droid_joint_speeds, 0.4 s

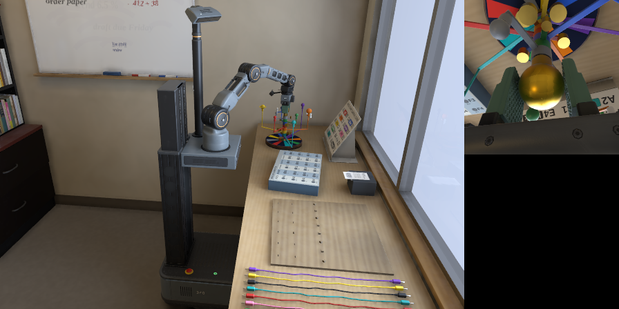R joints -49 44 67 0 69 -118, 435 429 223, 0 0 -100, 22 98 0, 43. Torso joints 573. Base. Camera 351 -1819 896, -10 91 -40, 99 11 1

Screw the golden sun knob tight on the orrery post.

[0.00, -0.02, 0.02, 0.00, -0.02, 2.08, 0.63, 0.000, 0.000, 0.000, 0.000]
